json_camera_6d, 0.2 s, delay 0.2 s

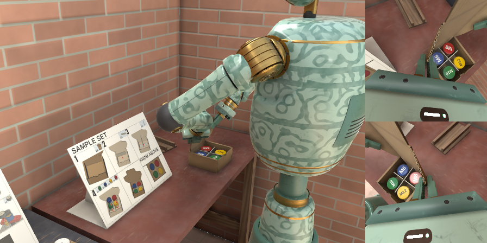R 141 19 1699, -66 74 7, -31 -36 88, 9. L 37 84 1536, -16 43 89, 97 -7 21, 7. Base. Camera 784, 1 -93 -37
{"right": {"position": [0.141, 0.019, 1.699], "rotation": [-0.680, -0.564, -0.469, -0.310, -0.358, 0.881], "gripper": 0.009}, "left": {"position": [0.037, 0.084, 1.536], "rotation": [-0.157, -0.899, 0.408, 0.974, -0.074, 0.212], "gripper": 0.007}, "base": [0.000, 0.000, 0.000]}

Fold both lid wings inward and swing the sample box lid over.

{"right": {"position": [0.144, 0.026, 1.685], "rotation": [-0.710, -0.612, -0.348, -0.133, -0.369, 0.920], "gripper": 0.009}, "left": {"position": [0.050, 0.083, 1.538], "rotation": [-0.276, -0.886, 0.372, 0.922, -0.135, 0.364], "gripper": 0.008}, "base": [0.000, 0.000, 0.000]}
